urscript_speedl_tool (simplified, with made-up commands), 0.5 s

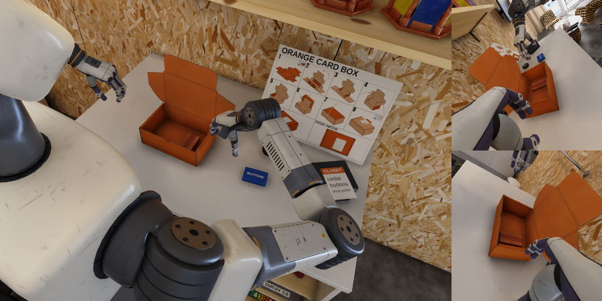R 56 695 614, 0 100 0, -61 0 79, 88, tips 15 -5 125, 24 98 125, 6 98 126, -10 40 66, -21 39 59. L -312 666 753, 18 98 -2, -98 18 9, 35, tips 15 -21 124, 24 -72 126, 6 -72 126, -10 -40 66, -22 -39 59. Base. Camera 823, 6 77 64, 100 -8 0

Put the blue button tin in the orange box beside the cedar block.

right: speedl(in_tool([-0.057, -0.087, 0.008, -0.01, 0.00, 1.23]), a=5)
right: rq_move(22)
right: set_thumb([0.000, 0.000, 0.000])
right: set_index([0.000, 0.000, 0.000])
right: set_middle([0.000, 0.000, 0.000])
right: set_ring([0.000, 0.000, 0.000])
right: set_little([0.000, 0.000, 0.000])
left: speedl(in_tool([0.000, 0.000, 0.000, 0.00, 0.00, 0.00]), a=5)
left: rq_move(162)
left: set_thumb([0.000, 0.000, 0.000])
left: set_index([0.000, 0.000, 0.000])
left: set_middle([0.000, 0.000, 0.000])
left: set_ring([0.000, 0.000, 0.000])
left: set_little([0.000, 0.000, 0.000])
set_base([0.000, 0.000, 0.000])
